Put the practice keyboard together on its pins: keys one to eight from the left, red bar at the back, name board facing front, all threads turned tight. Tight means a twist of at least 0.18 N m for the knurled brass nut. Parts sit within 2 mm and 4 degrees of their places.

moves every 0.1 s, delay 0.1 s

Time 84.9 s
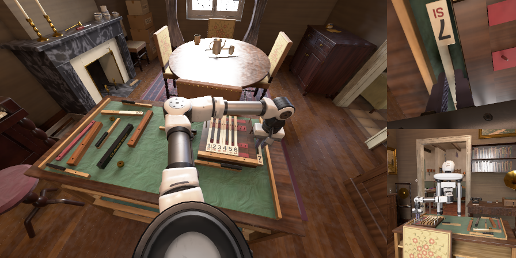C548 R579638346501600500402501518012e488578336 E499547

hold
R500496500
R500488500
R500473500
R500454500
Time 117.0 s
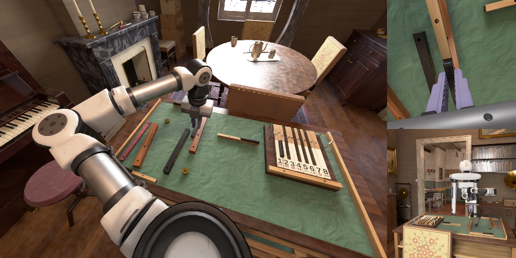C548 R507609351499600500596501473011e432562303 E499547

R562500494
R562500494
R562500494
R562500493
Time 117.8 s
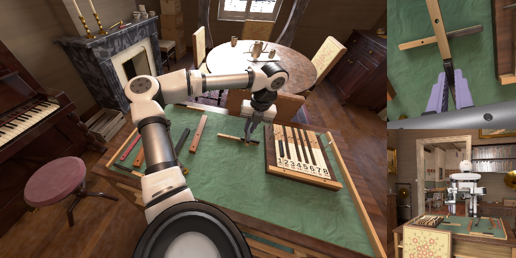C548 R561609345499600500596500473011e473556329 E499547

R561500493
R561500494
R557502494
R551506495
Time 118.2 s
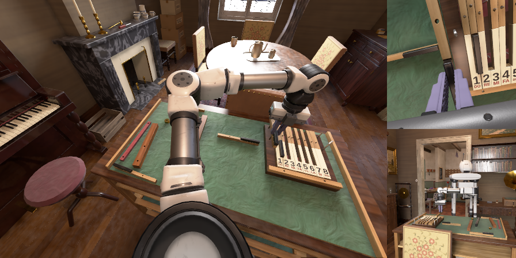C548 R588609342500600499596500472011e498556334 E499547

R537517496
R524526498
R511525500
R504517500
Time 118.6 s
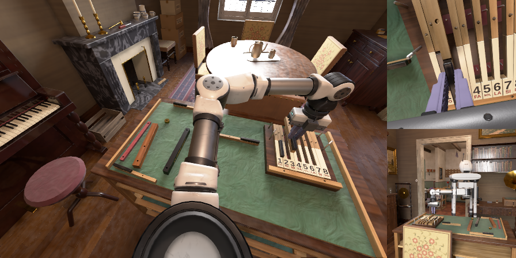C548 R604615340500600499596500472011e514559334 E499547

R500508500
hold
hold
R500500500
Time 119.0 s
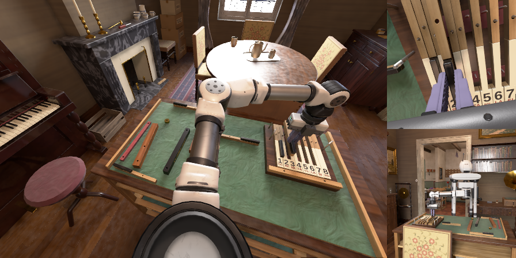C548 R605620340500600499596499473011e515561334 E499547

hold
R501501499502501500500
R501502499504501499500
R500503499504500499500
R499505500503500499500
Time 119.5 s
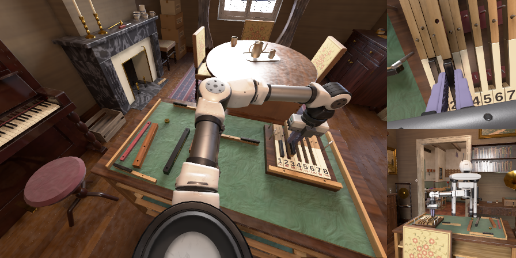C548 R606621340501600503596500472011e515561334 E499547

R500507500501500499500
R500508500
R500507500499500500500
R500506501498500501500
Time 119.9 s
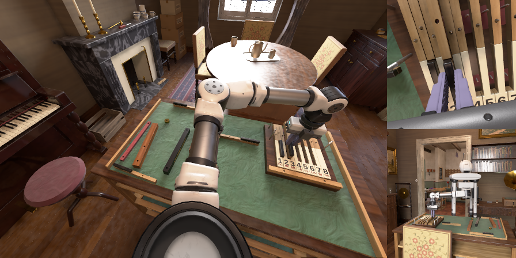C548 R606623340502600504596499472011e514562334 E499547

R500505501
hold
hold
hold
R500504501499500500500
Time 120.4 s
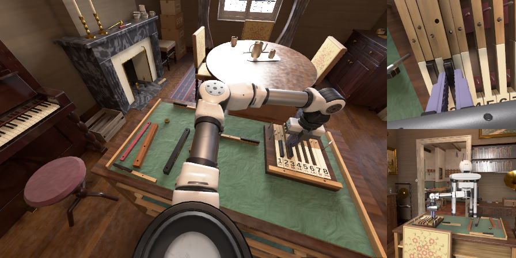C548 R606625340501600502596499472011e515563334 E499547

R500508501497500501500
R501509501
R501507501
hold
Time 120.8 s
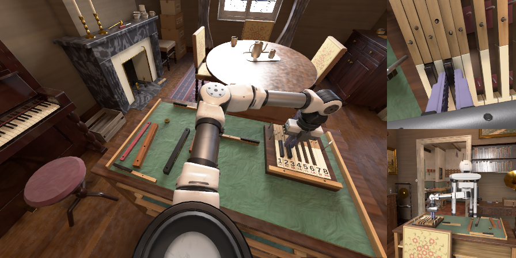C548 R606628340500600499596500472011e516565334 E499547

hold
hold
R500501501500500500510
R500501501500500500504
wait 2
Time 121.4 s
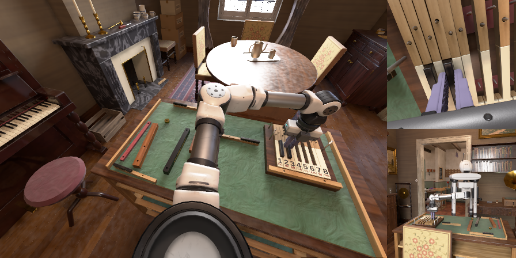C548 R606628340500600500596500472014e516565335 E499547

R500500500
hold
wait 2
R500495500
R500489500500499500504
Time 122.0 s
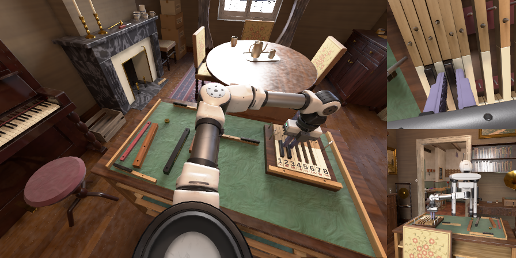C548 R606628340500600500596500472015e516565334 E499547

R497483501500496500500
R492481503500492500500
R485487506500483500500
R477495508500475500500
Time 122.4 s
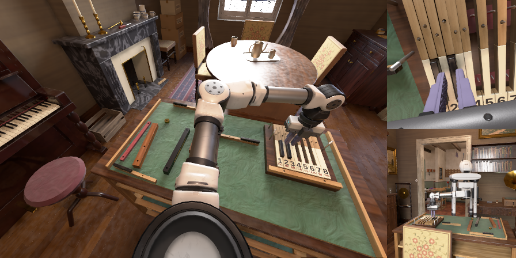C548 R604622341500600500597500477019e514562334 E499547

R471500510500469500500e472497502
R468500511500465500500
R467500512500463500500
R466500512500463500500
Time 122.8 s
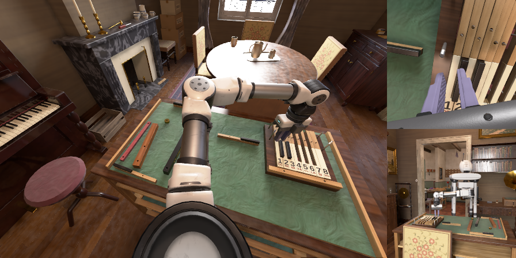C548 R593621345501600500598499521019e503560335 E499547

R466500512500463501500
R466500512500463501500
R467500511500463500500
R467500511500464500500
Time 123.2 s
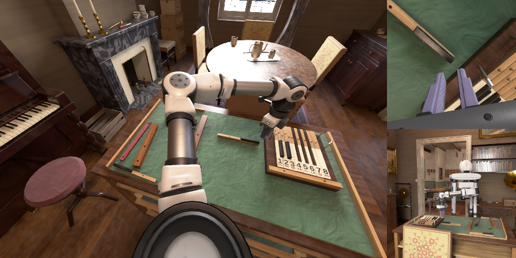C548 R578621350500600500572500569019e490556333 E499547

R472502510500469500500
R477505508499475500500
R486508505499484500500
R493509503500492500500
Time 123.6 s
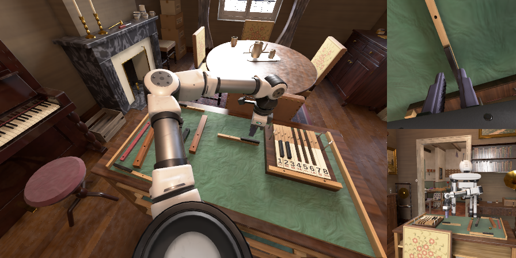C548 R566622354501600500534500594019e479554330 E499547

R497506501
hold
hold
R501505500
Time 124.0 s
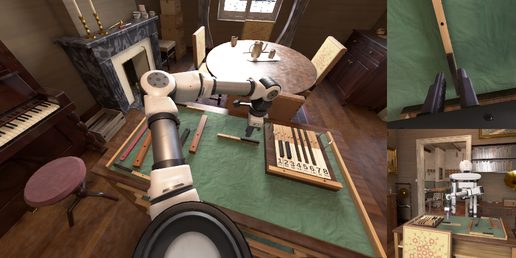C548 R564624355501600500527500596019e478554330 E499547

R502511500
R501516500
R501517500
R500516500e501511503
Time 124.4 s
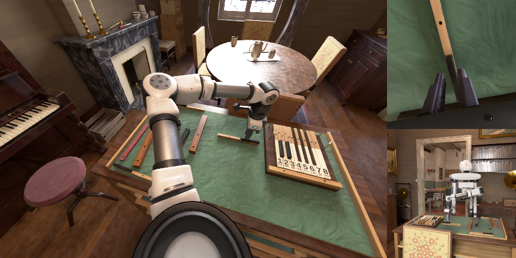C548 R565629355501600500527500596019e478556331 E499547

R500514500
R500510500
R500505500
hold
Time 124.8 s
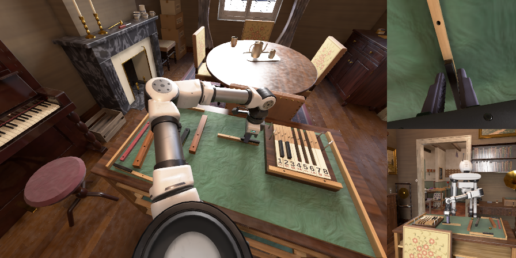C548 R565635355500600500527500596019e479560332 E499547

hold
hold
R500500500500500500481
hold
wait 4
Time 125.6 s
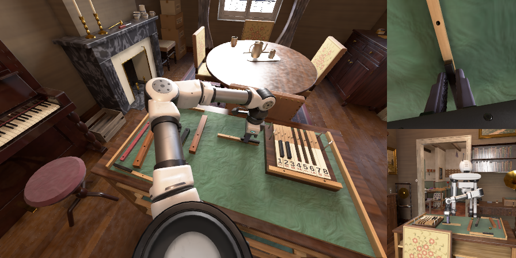C548 R565635355501600500527500596011e479560332 E499547

R500496500
R500488500
R504472499500503500500
R509453498500508500500
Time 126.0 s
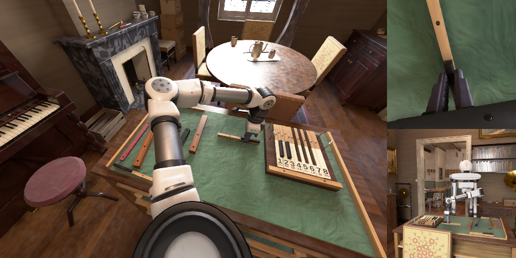C548 R565633355501600500527500596011e478559332 E499547

R517446495500515500500
R527452491500523500500
R535468488500530500500
R538486487500534500500
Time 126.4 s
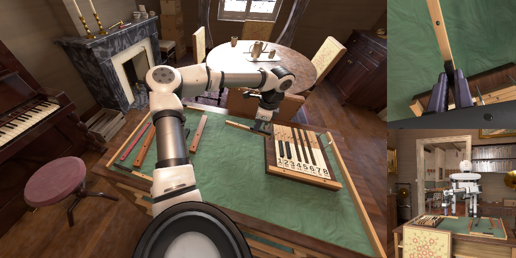C548 R572612353501600500547500588011e484551331 E499547

R540497487500535500500
R540500486500535500500
R540500486500536500500
R540500486500536500500
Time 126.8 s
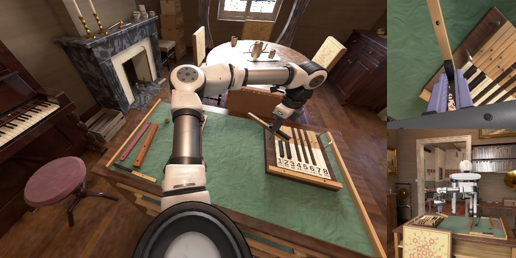C548 R588609347500600499584500554011e499552333 E499547

R540501486500536500500
R540503486500535499500
R536511487500532499500
R530523489500527500500
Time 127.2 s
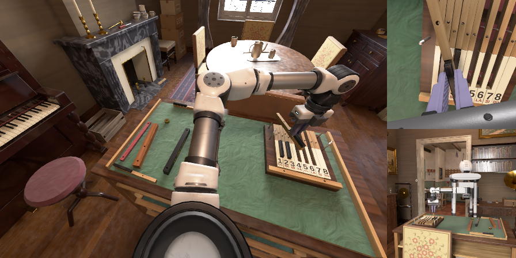C548 R606609341500600499600500503011e516556332 E499547

R521528493500520500500
R512522496500511499500
R505512498501505499500
R501505499
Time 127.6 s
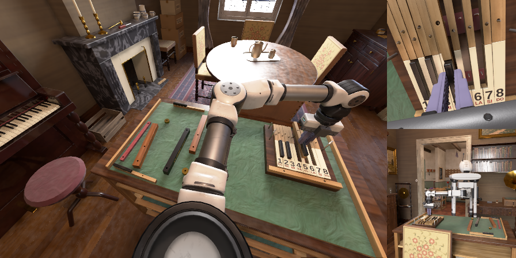C548 R615619337500600499596500473011e525562332 E499547

R500501500500500500500
hold
hold
R500501499502500501500
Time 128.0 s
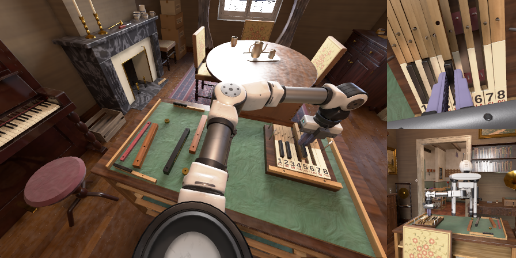C548 R616620337500600499596500472011e525562332 E499547

R499502499505500502500
R499503499
R500505499503500500500
R500507500
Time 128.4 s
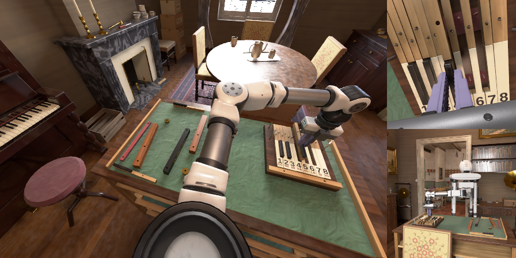C548 R615621337498600504596503472011e526561331 E499547

R500508500
R500508500499500501500
R500507500497500501500
R500508500496500501500
